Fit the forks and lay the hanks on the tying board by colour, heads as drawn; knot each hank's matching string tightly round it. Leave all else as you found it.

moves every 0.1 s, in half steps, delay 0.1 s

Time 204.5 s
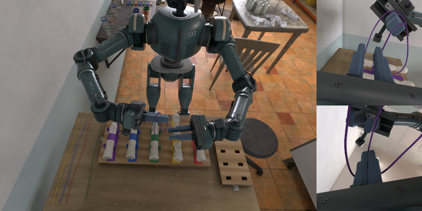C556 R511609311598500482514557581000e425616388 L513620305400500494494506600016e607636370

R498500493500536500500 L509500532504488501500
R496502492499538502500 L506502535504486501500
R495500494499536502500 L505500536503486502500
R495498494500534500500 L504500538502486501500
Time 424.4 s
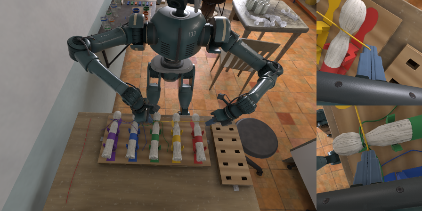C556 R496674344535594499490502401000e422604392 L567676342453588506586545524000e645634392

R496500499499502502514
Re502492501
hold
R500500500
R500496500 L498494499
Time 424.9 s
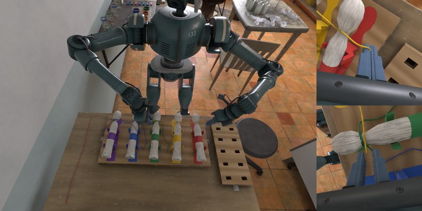C556 R496674344534594498489502401014e422603392 L568676342453588506586544524000e645634392

R497476500 L487476490
R490454503500506500500 L475458481496496499500e484480478
R464460511502518501500 L456450462491490498500e469476464
R438476515502530501500 L444454445490486497500e454478452
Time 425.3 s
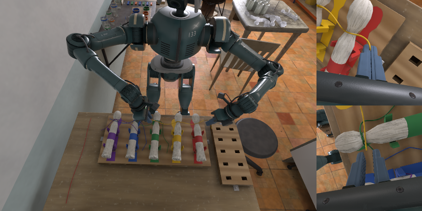C556 R495670344534594498488502401014e421601394 L565672339454588504586544524000e643632390

R424486517502536501500 L434472432488480493500
R423488519503538502500 L431490425487476490500
R424492520502538504500 L433498423487474490500
R423494519500536503500 L437500427487476490500
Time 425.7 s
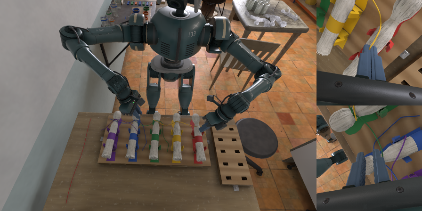C556 R480665348532594491464503407014e411600406 L552665326458590491584543532000e631628379

R423498519500536503500e463512565 L449500441489480492500
R421500521503538502500e467512566 L464500458492486494500
R424504520503538502500e472526559 L483502477
R424508520502536504500e473538562 L496502492497498500500
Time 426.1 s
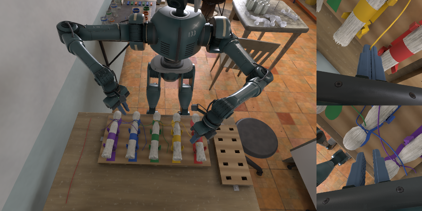C556 R463665352527595483439503421014e403603420 L541665313466592479582540542000e618626372

R423512519502536504500
R423516519500538503500
R423520519500538503500
R424524520503536502500
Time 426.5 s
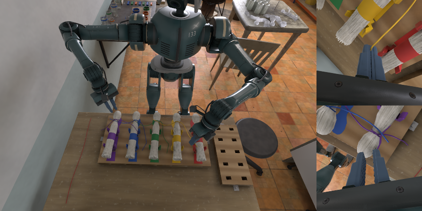C556 R447667356520595478420502440014e398611434 L540665312466591478581541542000e617626371

R427528520503538502500
R428532518502538504500
R427534520502538504500
R429536521500536503500
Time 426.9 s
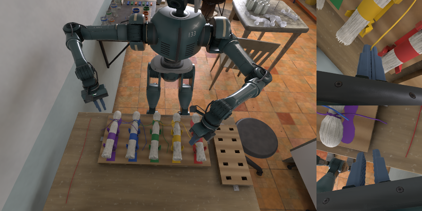C556 R431673361511596475406502465014e397617444 L540665312466591478581541542000e617626371

R430538519500536503500
R433538519503536502500
R439532517502534501500
R449526514500528503500
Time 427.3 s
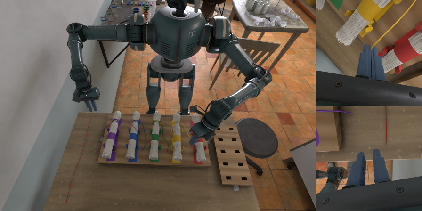C556 R416681365503597474400501491014e397622452 L540665312466591478581541542000e617626371

R471516508
R490506503502504501500
R500500500
R501498498500500500500
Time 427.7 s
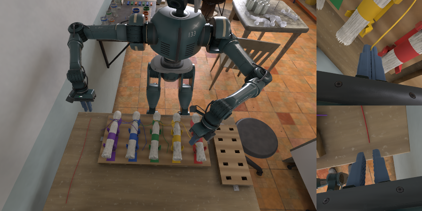C556 R409685367499597474400500504014e397623455 L540665312466591478581541542000e617626371

hold
R500500500
R499508494506500499500 L500500500500500500540
R498522483516502499500 L500500500500500500540
R496534472526504499500 L502486494500500500540
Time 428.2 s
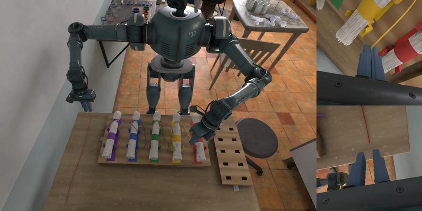C556 R409685367499597476400500504014e397622453 L540665312466591478581541542002e617626371

R496540469531504499500 L506460482500500500539
R498540473527504498500 L514442463
R497536480518502499500 L523438437
R498532489510502500500 L526450429
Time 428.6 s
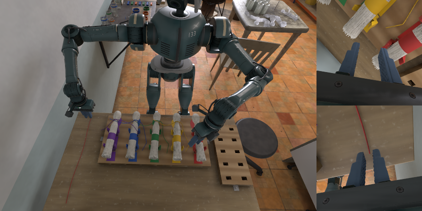C556 R408693361500600495400500507014e398616434 L542658308466591478581541542038e615622370

R500530497 L522464439
R500522500500500500500 L516480459
L506492482
L501500496
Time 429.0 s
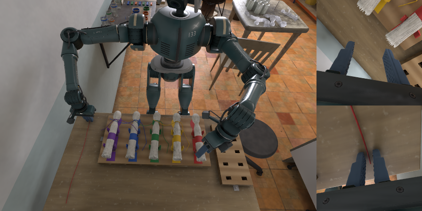C556 R408699359500600500400500508014e399615428 L546650296465591478581541542050e607617368

hold
hold
hold
R500504500500500500486
hold
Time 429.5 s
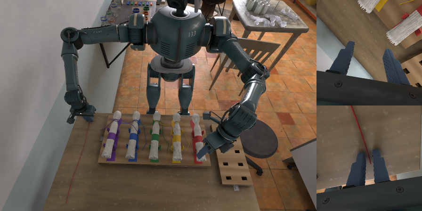C556 R408699359500600500400500507014e399615428 L546650295466591478581541542050e607617368

hold
hold
R498502499 L496500502502498501500
R496486492 L481502508510494510500
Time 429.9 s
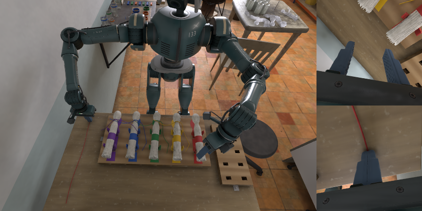C556 R408699359500600500400500507000e399615428 L547650295466591478581541542050e607617368

R498464483 L462506516519490517500
R501438483497500498500 L454508520521486521500
R503422487492500494500 L452508524522484524500
R502410491490498493500 L452508524522484524500
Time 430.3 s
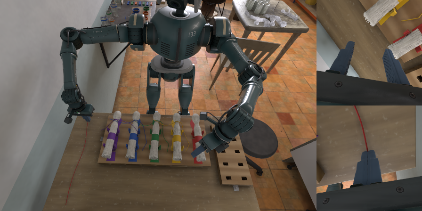C556 R408692357501600499400501507000e399614428 L540651298457589485573544552050e604619367

R502404491490498493500 L451506521522486524500
R500398493490498493500 L451508521523486525500
R499398494492498494500 L453508522523486523500
R498396493492500494500 L453508522523486523500
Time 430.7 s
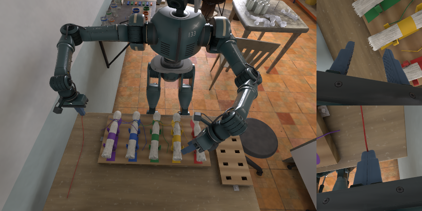C556 R408671355506599492400507506000e398613434 L530652303443582494558546567050e602624367

R499394492490500493500 L453504519522484524500
R500392490490498493500 L453506519522484524500
R501392488492498494500 L453506519522486524500
R504390485492500494500 L453506519523486525500
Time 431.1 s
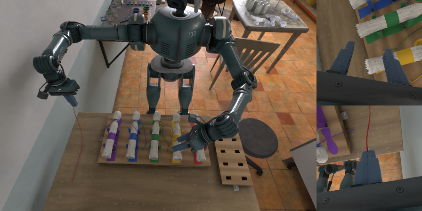C556 R408648354511598485401512505000e398611435 L520654307430571500543542580050e601630367

R507394480490500493500e510460480 L454506520522484524500
R511396476490498493500 L454506520523484523500
R513400473492498494500 L455504519523486523500
R521404466492500494500 L454504518522486524500
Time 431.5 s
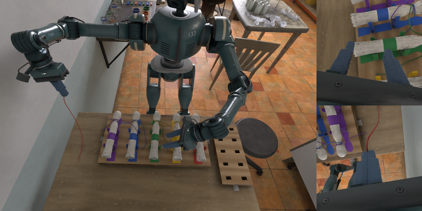C556 R410625350516596478402517503000e400603430 L510655312418558503526533591050e600637369

R528406461489500492500 L454506518522486524500
R534408463489498482500 L454504518522486524500
R538412464488496473500 L454504518522484524500
R544414468487498467500 L454504518523484525500
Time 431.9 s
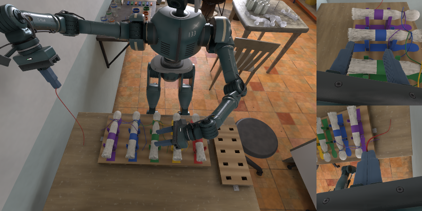C556 R415604342525593472403526500000e406593421 L500656315409542502512520597050e598645371

R551416476487498467500 L457504517522486524500
R559414482487498467500 L459504517521486521500
R564418489487498467500 L465504513518488519500
R568424489485496466500e512484494 L480504507512492511500
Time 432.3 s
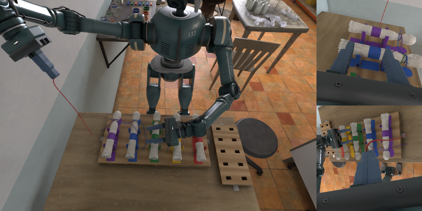C556 R426586337546581465412548495000e411587415 L491656319403525498499505600050e595653374

R570434488488496466500
R572446482497494468500
R575458477503490470500 L500500500
R577472471507488470500 L500500500
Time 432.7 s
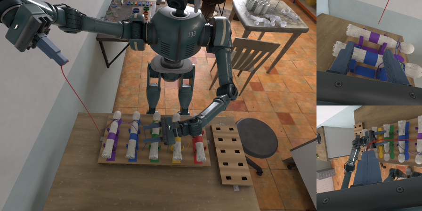C556 R441571334565565461427567488000e415585412 L488657320402521495495499600050e595656375

R576482470510486470500
R579492472512486471500
R583498477512486471500
R584502489510486470500
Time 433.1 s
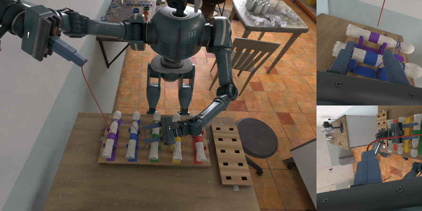C556 R457567328581551473444582487000e422584402 L488657320402521495495499600050e595656375

R584504499510486470500
R583504500512486471500
R578504499512486471500e503526482
R572504497511486468500e505526481
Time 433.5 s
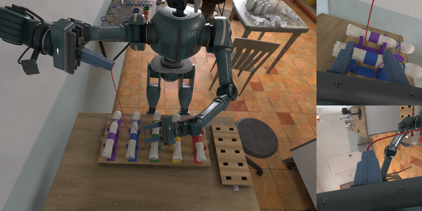C556 R475567327593534485464593490000e423590397 L488657320402521495495499600050e595656375

R562502497511486468500
R550500498512486471500
R538500499511486473500
R530502500508488476500
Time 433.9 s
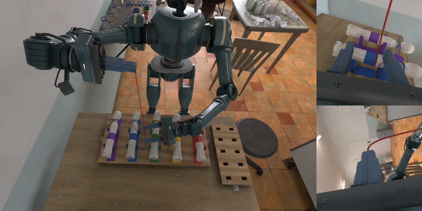C556 R489568326599513498486599495000e425596392 L488657320402521495495499600050e595656375

R523504500506492482500
R513502500504496491500
hold
hold
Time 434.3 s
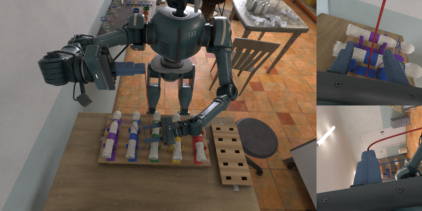C556 R494568326600500505500600500000e426601390 L488657320402521495495499600050e595656375

hold
hold
hold
hold
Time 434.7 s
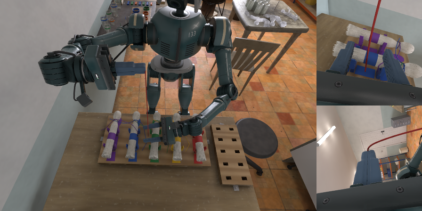C556 R494568326600500505500600500000e426601390 L488657320402521495495499600050e595656375

hold
hold
hold
hold
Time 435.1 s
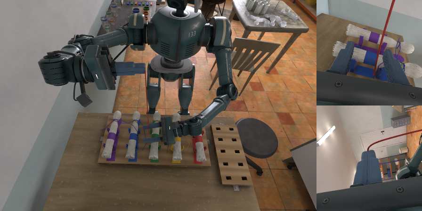C556 R494568326600500505500600500000e426601390 L488657320402521495495499600050e595656375

hold
hold
hold
hold
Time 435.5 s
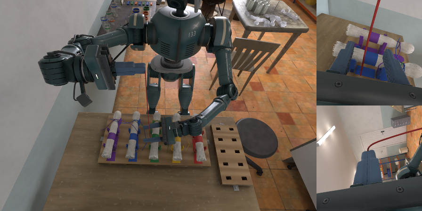C556 R494568326600500505500600500000e426601390 L488657320402521495495499600050e595656375

hold
hold
hold
hold
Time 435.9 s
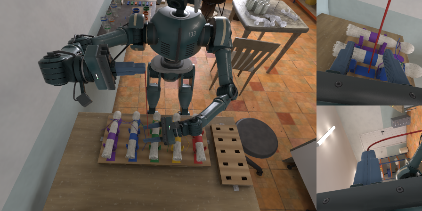C556 R494568326600500505500600500000e426601390 L488657320402521495495499600050e595656375

L500500500500500500460
L500500500500500500460
L500500500500500500460
L500500500500500500460
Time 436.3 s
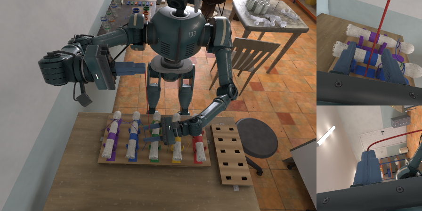C556 R494568326600500505500600500000e426601390 L488657320402521495495499600040e595656375

hold
hold
hold
hold
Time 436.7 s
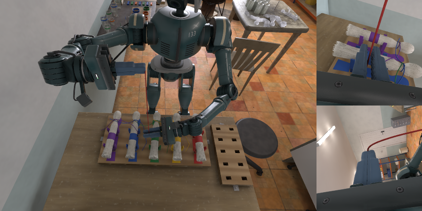C556 R494568326600500505500600500000e426601390 L488657320402521495495499600004e595656375

hold
L500500500487504500500
L500498500473506499500
L500496500464508498500
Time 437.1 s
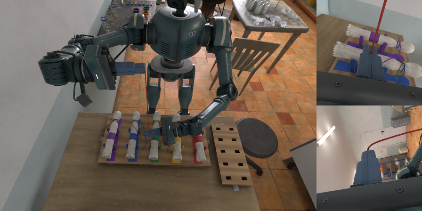C556 R494568326600500505500600500000e426601390 L488657320402521496496503600000e594656376

L500494500461508498500
L500490500461508498500
R498502499 L499484502464508498500
R489516502507500500500 L502466504472508501500
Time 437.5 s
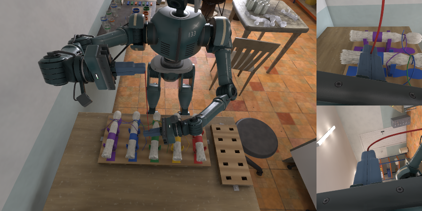C556 R494568326600500505500600500000e426601390 L488655320402521495502530595000e594656376

R475538503520500500500 L505444506482504504500
R461558505530500500500 L510422510486502505500
R454568505536500502500 L513408513488502506500
R457574500538500504500 L513400513484502508500
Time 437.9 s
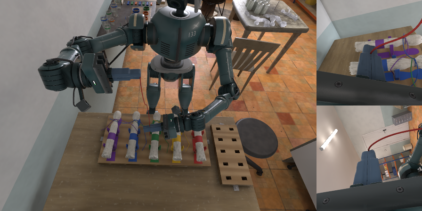C556 R489575326600500505500599513000e422605392 L489644322402518495504545589000e596653374

R466576495539500502500 L512398511481504508500
R481576485539500502500 L507400510474504508500
R493576477539500502500 L504400511467504510500
R505574471538500504500 L504402511463504509500
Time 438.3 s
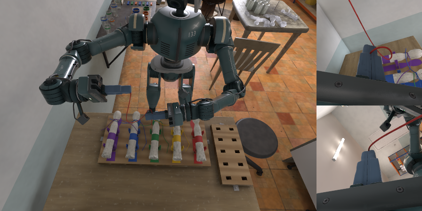C556 R482591325600500504498592540000e418611395 L492623324401512495503558581000e599646371

R513568467536500502500 L504408508463504509500
R529558459536500502500 L501414506469502511500
R545544451537500501500 L499424502480502510500
R570526461533500503500e549498462 L498444499492500507500
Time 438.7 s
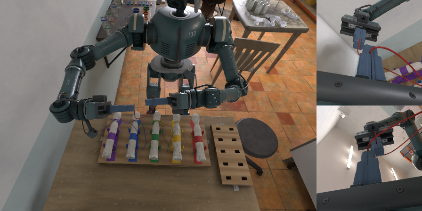C556 R485606318600500505497577564000e423616390 L492603326400504495500577563000e598640369

R594512479528500503500e538492474 L498464493505500504500
R600502494522500501500e528492483 L498482483513500503500
R593502500517500501500 L499492472519500502500
R564500501512502501500 L502502448526498502500
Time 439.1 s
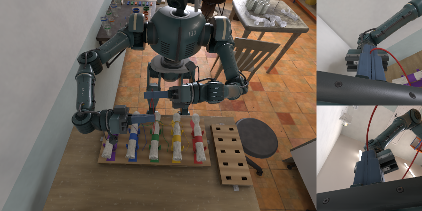C556 R503610313600500505496561579000e432615383 L492594325400500496498577564000e595635368

R529498502 L503508424532500501500
R507500500 L503528414536500502500
L501550420538498504500
R500500500 L499574439539498502500
